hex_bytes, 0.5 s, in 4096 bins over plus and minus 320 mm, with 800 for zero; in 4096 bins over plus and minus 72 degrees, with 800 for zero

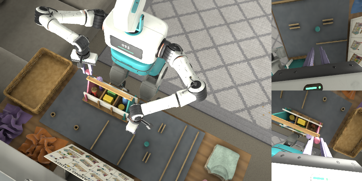R -229 1318 775, 0 100 -1, -98 0 22, 28. L 38 1454 486, 0 100 0, -46 0 -89, 24. Base. Camera 1583, 3 89 45, 100 -3 0

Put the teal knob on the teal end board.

7FD80787A7FE7FB7FFDE3800800800800800800D0C800800800
